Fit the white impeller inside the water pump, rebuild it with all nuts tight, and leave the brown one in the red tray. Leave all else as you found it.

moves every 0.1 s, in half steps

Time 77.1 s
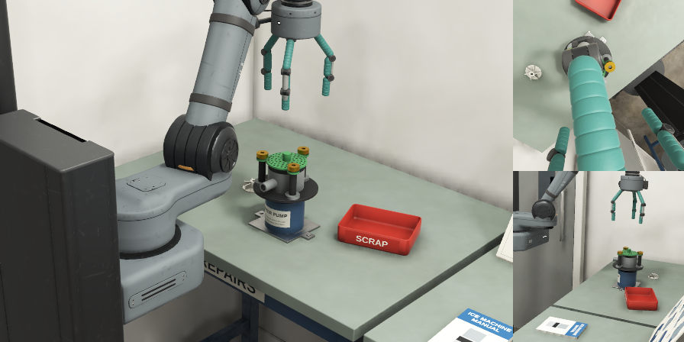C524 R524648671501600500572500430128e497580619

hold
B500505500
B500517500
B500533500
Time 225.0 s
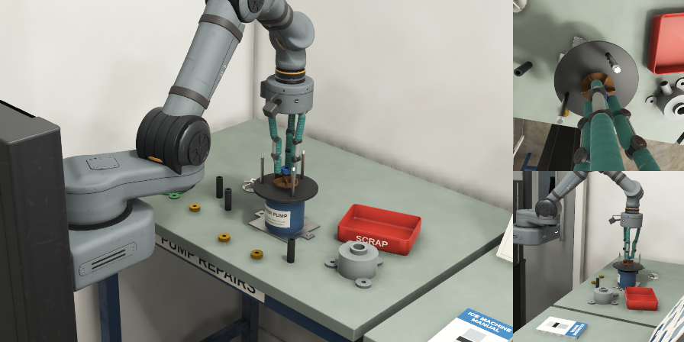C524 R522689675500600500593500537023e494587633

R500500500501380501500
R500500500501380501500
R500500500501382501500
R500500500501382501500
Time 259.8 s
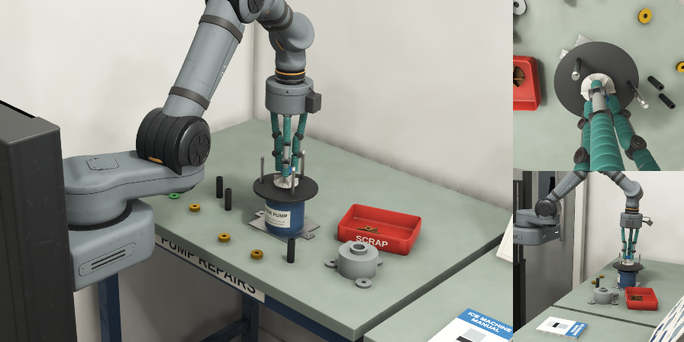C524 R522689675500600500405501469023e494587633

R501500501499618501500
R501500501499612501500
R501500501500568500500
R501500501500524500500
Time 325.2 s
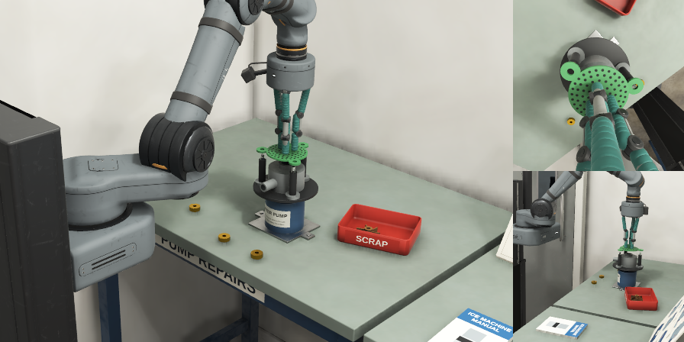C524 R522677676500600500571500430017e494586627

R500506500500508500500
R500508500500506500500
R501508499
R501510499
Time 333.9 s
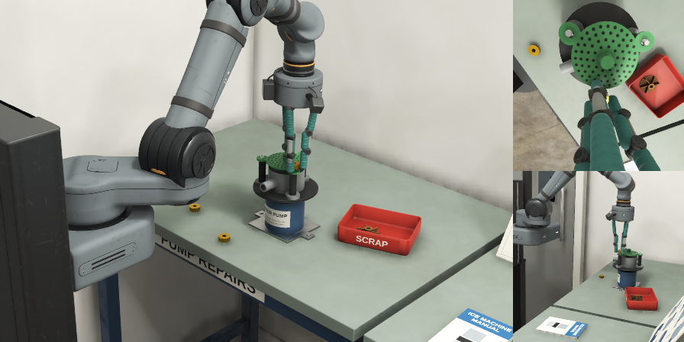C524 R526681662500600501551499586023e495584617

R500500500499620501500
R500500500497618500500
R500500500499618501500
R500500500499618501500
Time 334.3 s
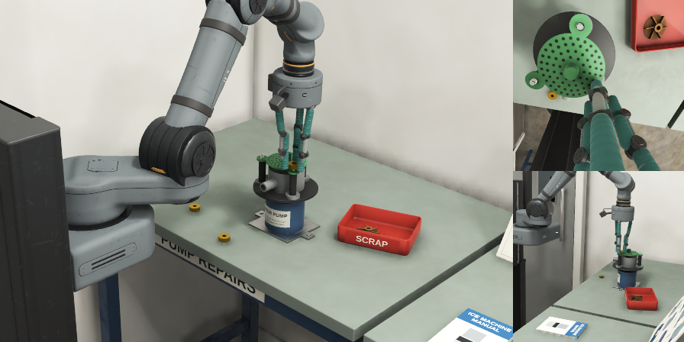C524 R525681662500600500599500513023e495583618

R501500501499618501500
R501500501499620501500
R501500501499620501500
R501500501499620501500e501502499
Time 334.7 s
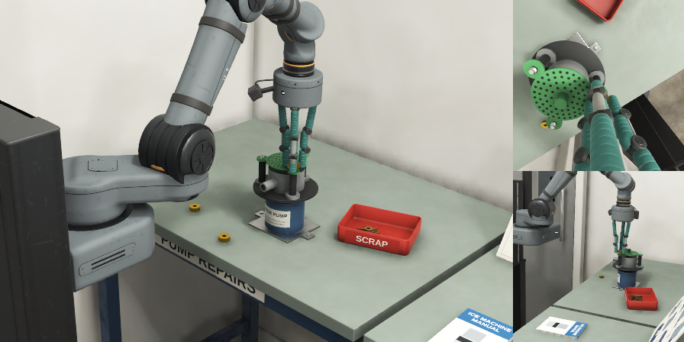C524 R525681662500600500572500430023e495583619

R501500501497618500500
R503500500499620499500
R503500500499618499500
R503500500499618499500
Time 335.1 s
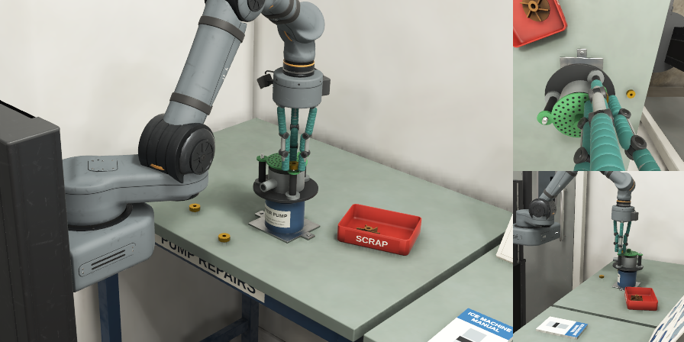C524 R525681662500600500491500400023e495582619

R503500500499620499500
R503500500497620500500
R503500500497618500500
R503500500497618500500
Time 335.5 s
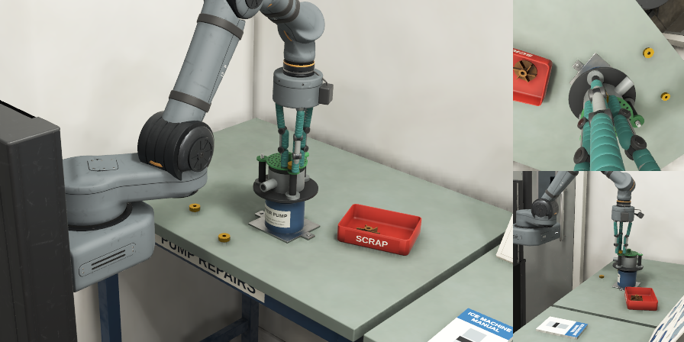C524 R525681662500600500416500445023e494581620

R503500500497620500500e500498500
R503498500497620500500
R501498499497620500500
R501498499497612500500
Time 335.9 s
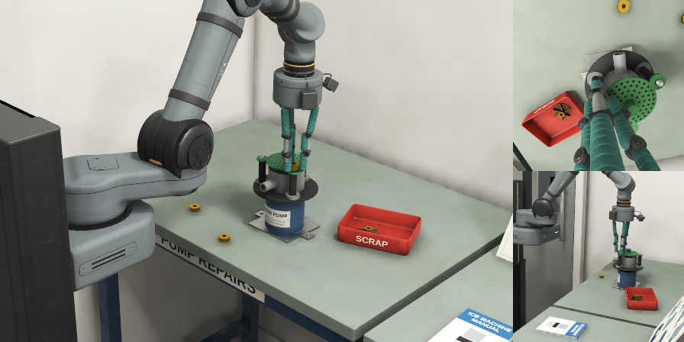C524 R525681663500600501405500531023e494581621

R501498499497570500500
hold
R501498499500504500500
hold
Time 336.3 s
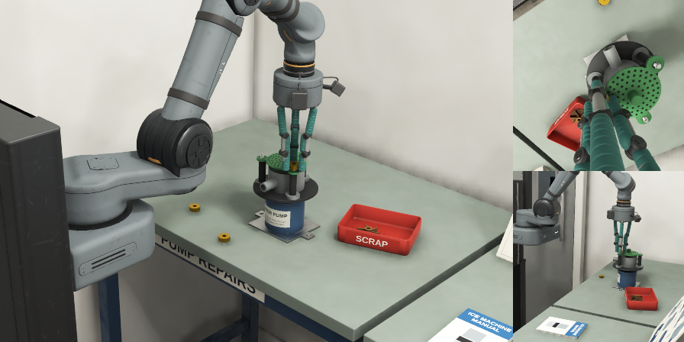C524 R525681663500600501414499550023e493580621

hold
R501498499499498499511
R501498499499490499500
R501498499500450500500
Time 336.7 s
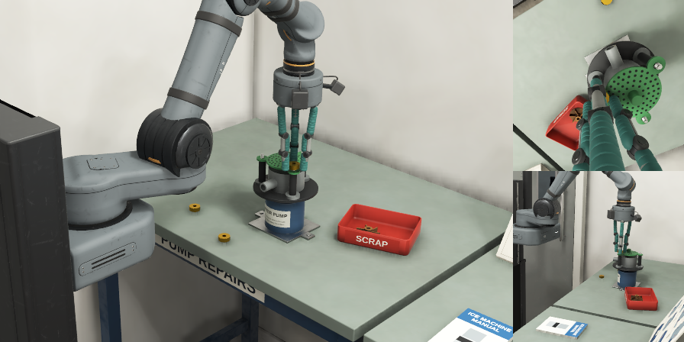C524 R526681662500600500410500544032e493580622

R500500500501406501500
R500502500501384501500
R500500500500380500500
R499500499501380499500
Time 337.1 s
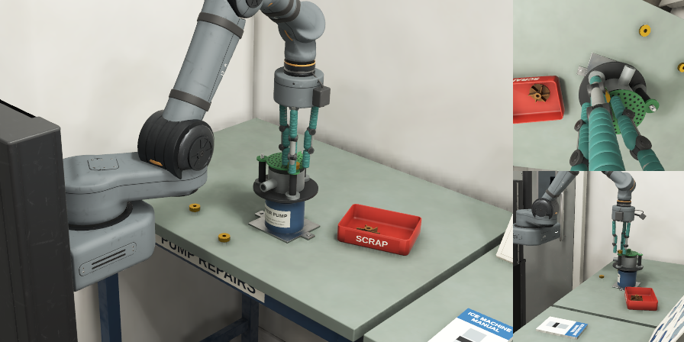C524 R526681662500600500408500460034e494581621

R499500499501382501500
R499500499501382501500
R500500500500382500500
R501500501501380499500e505508491
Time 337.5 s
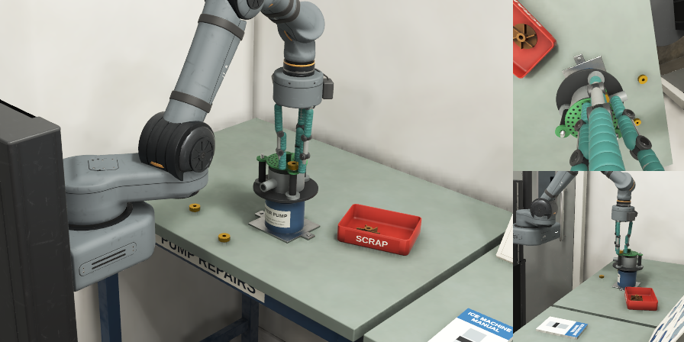C524 R526681662500600500474500403035e494581620

R500500503501382501500
R499500499501382501500
R500500500501382501500
R500500500500382500500
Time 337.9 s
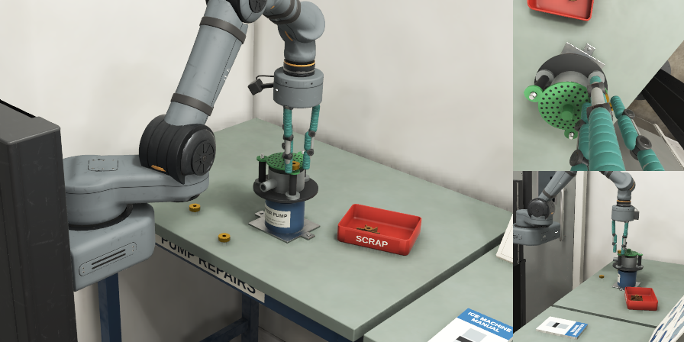C524 R526681662500600500559500419034e495583619

R500500500500382500500
R500500500501382501500
R500500500501380501500
R500500500501380499500
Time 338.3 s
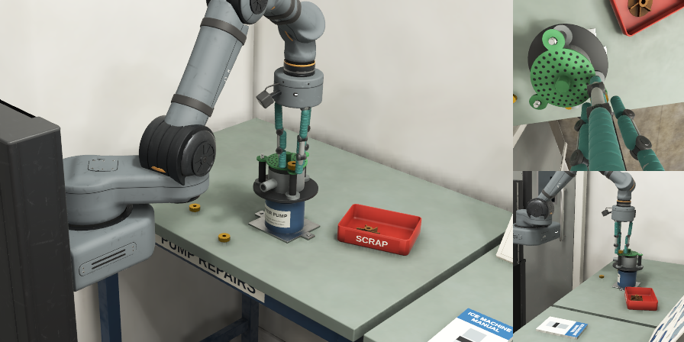C524 R526681662500600500600500496034e495583618

R500500500501382499500
R500498500500380500500
R500500500500380500500
R500500500500382500500
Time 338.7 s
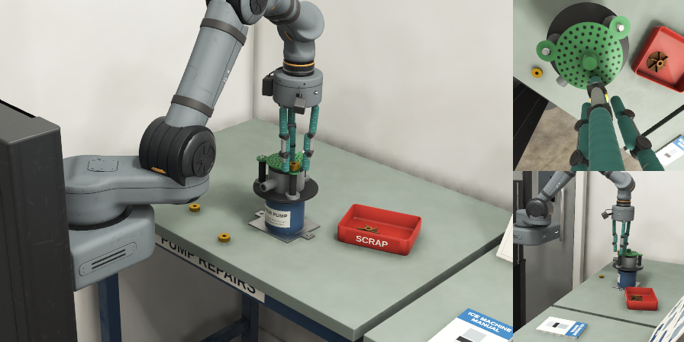C524 R526681662500600500565500576034e495583618

R500500500500382500500
R500500500500382500500
R500500500500390500482
R500500500500432500500e503508494
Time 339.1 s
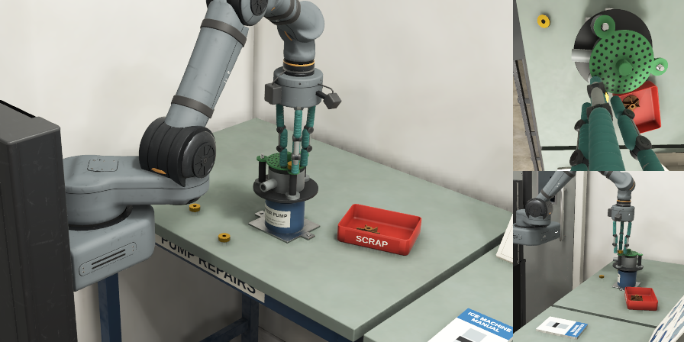C524 R526681662500600500489500599033e495584618

R500500500500484500500
R501500499500546500500
R500500500500594500500
R500500500500616500500
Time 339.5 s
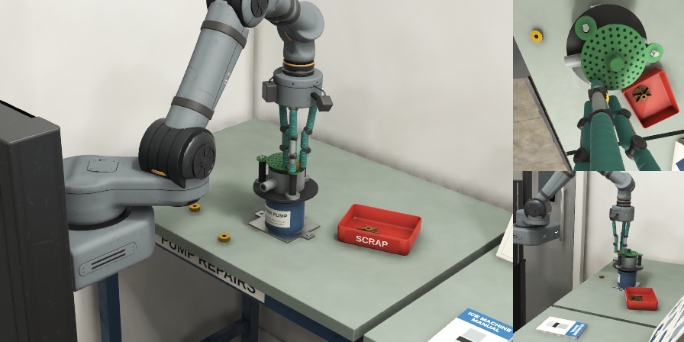C524 R525681662500600500531500595024e496584617

R501500501500620500500
R501500501499620501490
R501500501499618501500
R501500501500618500500
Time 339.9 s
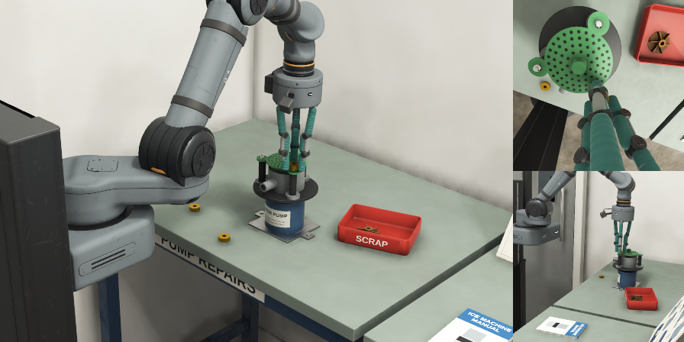C524 R525681662500600500594500535023e495584618

R501500501499618499500
R503500500497620500500
R503500500500618500500
R503500500500620500500
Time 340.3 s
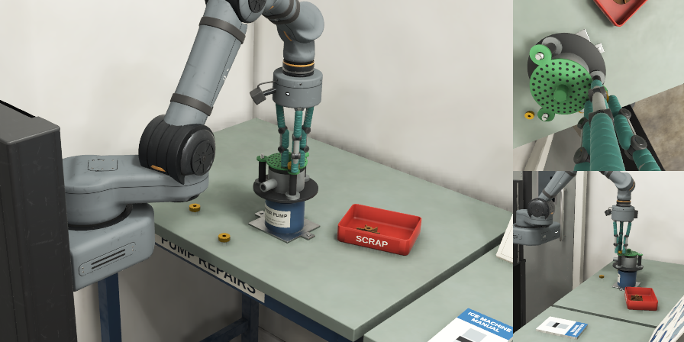C524 R525681662500600500586500448023e495583619

R503500500500620500500e501502499
R503500500499620499500
R503500500499620499500
R503500500500620500500
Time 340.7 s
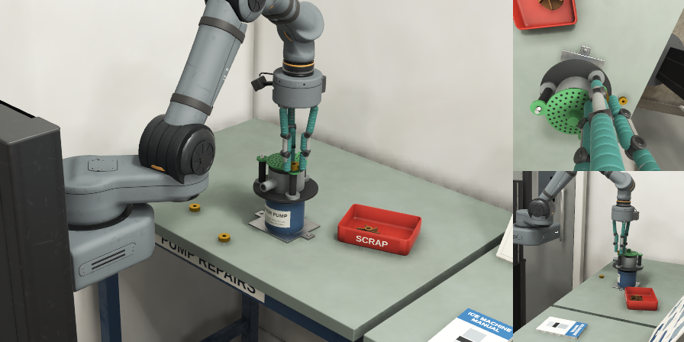C524 R525681662500600501512501401023e495583619

R503500500499620501500
R503500500497618500500
R501500499497618500500
R501500499499620499500
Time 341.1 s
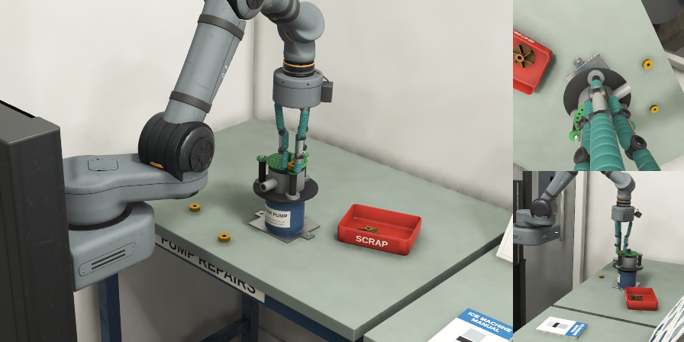C524 R525681663500600501430500429023e494582620

R501500499497620500500
R501500499497618500500
R501500499497618500500e499500501
R501500499499618501500
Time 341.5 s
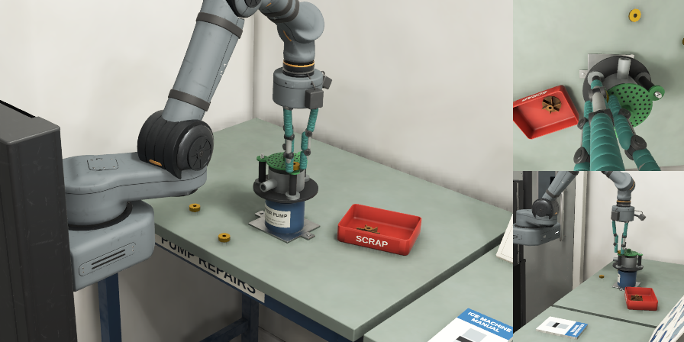C524 R525681662500600501400500510023e494581621

R501500499499612501500
R501500499497570500500
R500498500499524501500
R501498499500504500500
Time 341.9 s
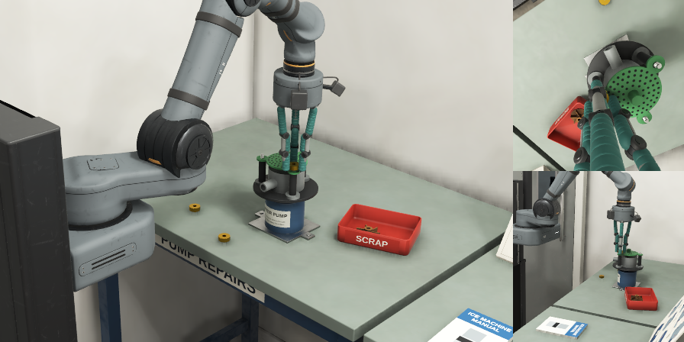C524 R526681662500600500414500550023e493581621

hold
hold
R501498499500500500511
R500498500500490500500
R500500500500448500500
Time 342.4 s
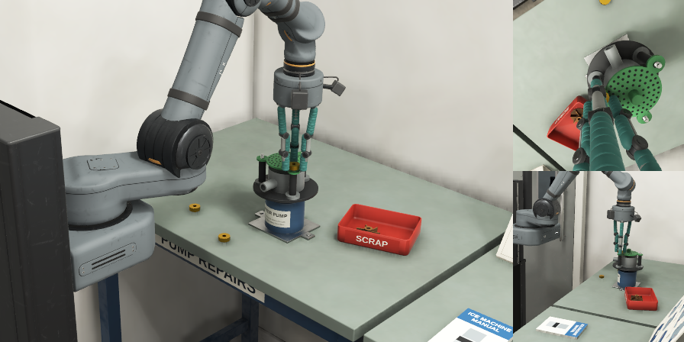C524 R526681662500600500412500548030e493581621

R500502500500406500500
R500500500500386500500
R500500500500382500500
R499500499501382501500
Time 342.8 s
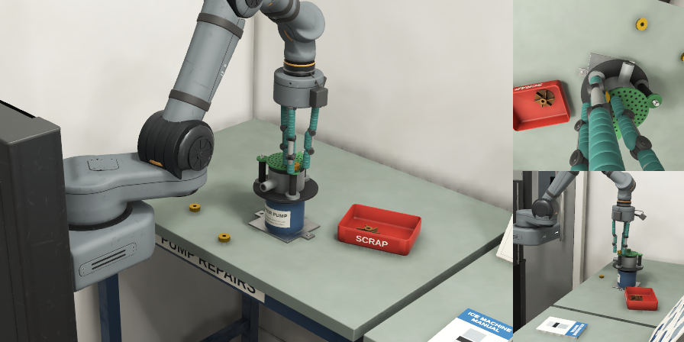C524 R526681662500600500404500471035e494581621

R500500500501382501500
R499500501503380500500
R500500500503380500500
R500500500500382500500
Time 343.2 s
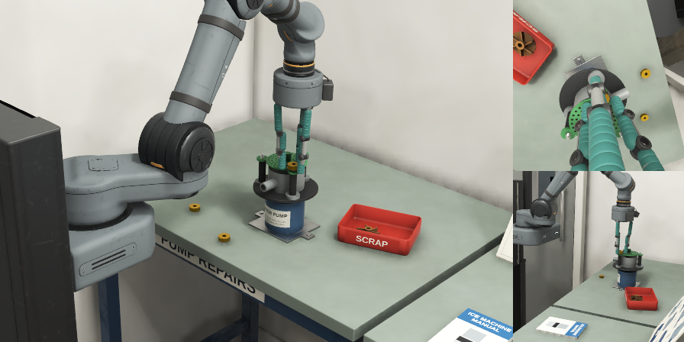C524 R526681662500600500463500407035e494582620

R500500500500382500500
R500500500501380501500e507508490
R500500500501382501500
R501500499500382500500
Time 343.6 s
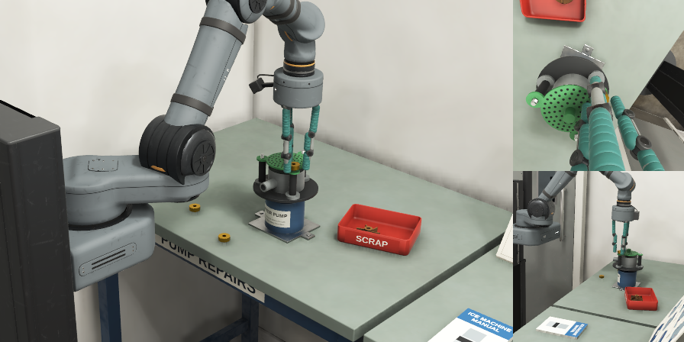C524 R526681662500600500550500413035e495583619

R499500501500382500500
R499500501501382501500
R500500500501380501500
R501500499501380501500
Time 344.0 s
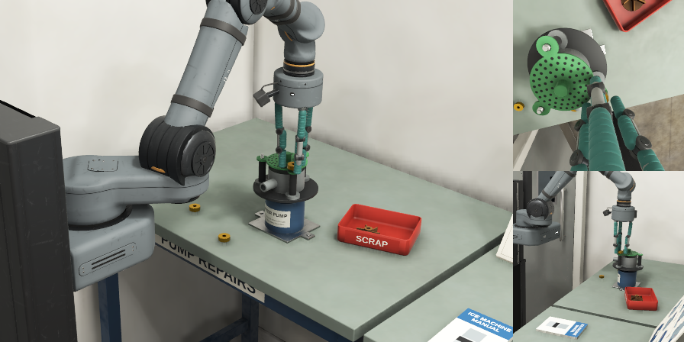C524 R526681662500600500599500485035e495583618

R500500500500380500500
R499500501501382499500
R500500500501380499500
R501500499500382500500
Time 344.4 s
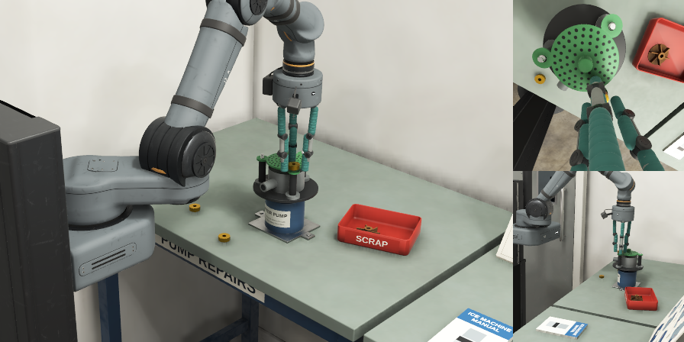C524 R526681662500600500574499568035e495584618

R501500499500380500500
R500500500500380500500
R499500501500390500481
R499500501500432500500
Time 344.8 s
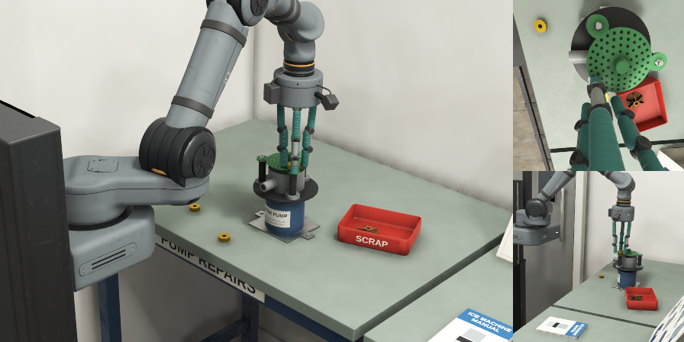C524 R526681662500600500495500600034e495584618

R500500500500484500500
R501500499500546500500
R500500500500596500500e503504497
R501500501500616500500
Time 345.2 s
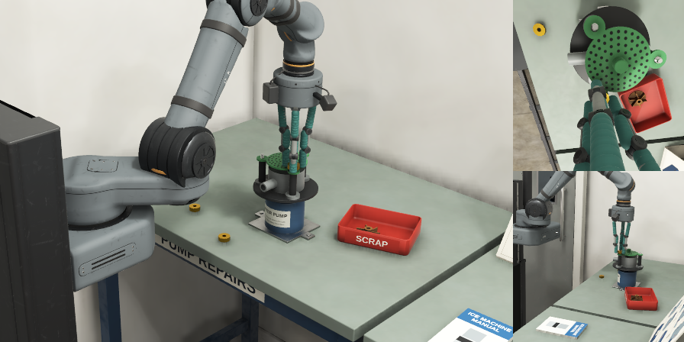C524 R525681662500600500521500598024e496584617

R501500501500620500500
R501500501500620500500
R501500501500618500500
R503500500499618501500
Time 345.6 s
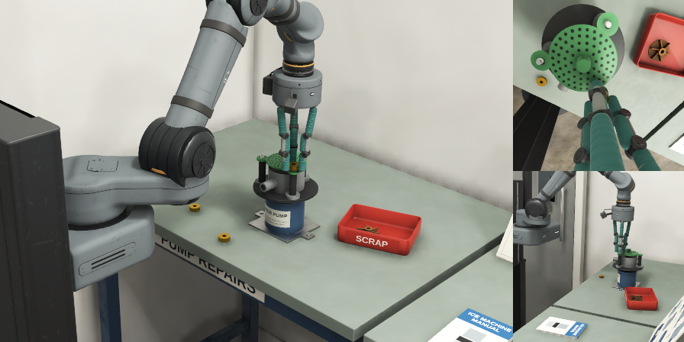C524 R525681662500600500589500545024e495584618

R503500500499620501500
R503500500500620500500
R503500500499618499500
R503500500497620500500
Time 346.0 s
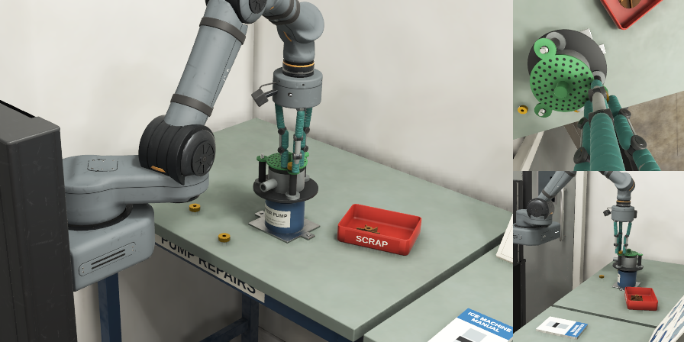C524 R525681662500600500591500457023e495583619

R503500500500618500500
R503500500500618500500e501502496
R503500500499620499500
R501500499499620499500
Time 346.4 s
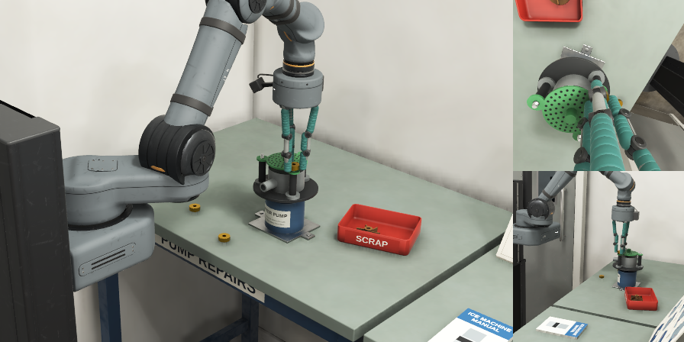C524 R525681663500600500523500403023e495583619

R501500499499620499500
R501500499499618501500
R501500499499618501500
R501500499497620500500
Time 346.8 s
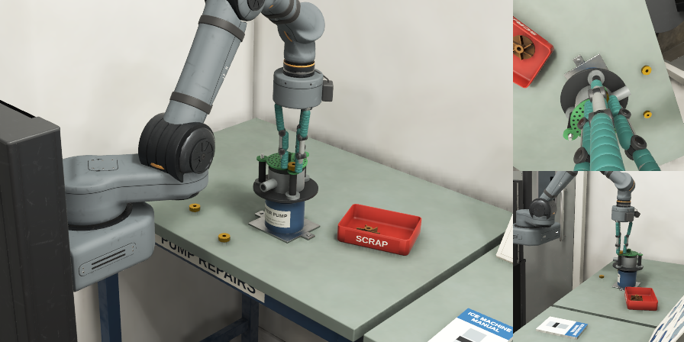C524 R525681663500600501439500421023e494582620

R501500499497620500500
R501500499497618500500
R501500499497620500500
R501500499497620500500
